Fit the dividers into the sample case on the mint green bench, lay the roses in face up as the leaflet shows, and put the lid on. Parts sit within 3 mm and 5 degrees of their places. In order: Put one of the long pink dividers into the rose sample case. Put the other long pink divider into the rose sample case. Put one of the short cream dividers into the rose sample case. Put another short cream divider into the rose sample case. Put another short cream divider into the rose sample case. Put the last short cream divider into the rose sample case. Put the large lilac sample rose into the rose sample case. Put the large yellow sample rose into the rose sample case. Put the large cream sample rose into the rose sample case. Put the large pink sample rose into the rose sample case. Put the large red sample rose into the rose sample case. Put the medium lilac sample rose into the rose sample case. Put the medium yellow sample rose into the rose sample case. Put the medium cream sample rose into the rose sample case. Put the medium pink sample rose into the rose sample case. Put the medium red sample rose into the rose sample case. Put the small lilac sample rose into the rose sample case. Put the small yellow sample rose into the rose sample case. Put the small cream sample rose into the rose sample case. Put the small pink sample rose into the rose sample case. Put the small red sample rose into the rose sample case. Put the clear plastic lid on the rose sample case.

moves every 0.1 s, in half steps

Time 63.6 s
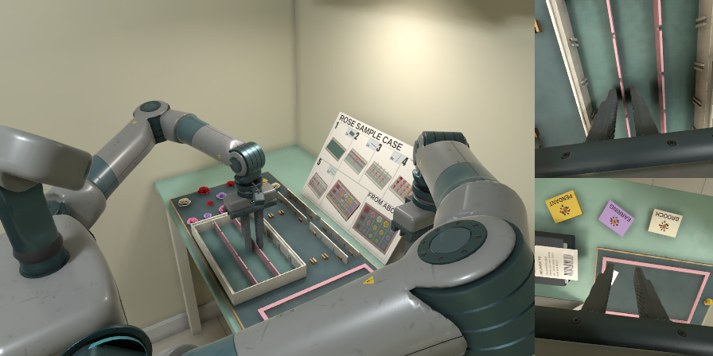C529 R565642396500600500411500454034e540566315 L481676467501600500411501454022e413601517

L500466500
L498456500
L514452500
L541452502e532470481
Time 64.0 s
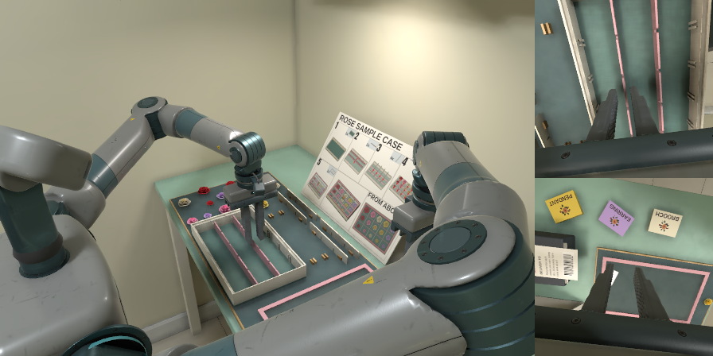C529 R565642396500600500411500454034e540566315 L483669467501600500411501454022e413598517

L573462503
L598478506
L612490506
L616498507
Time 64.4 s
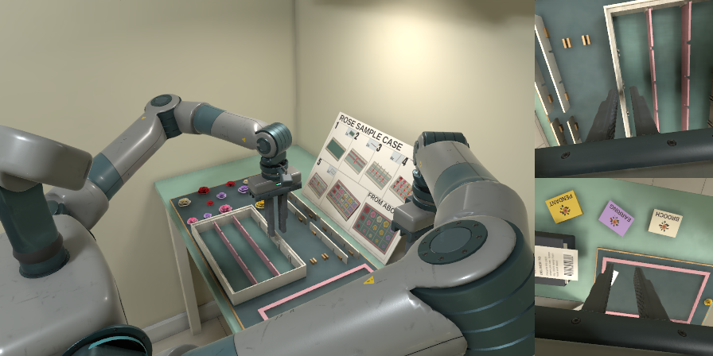C529 R565643396500600500411500454034e540566315 L500665468500600500411500454022e424595511

L616498507
L616500507
L616502507
L614506505
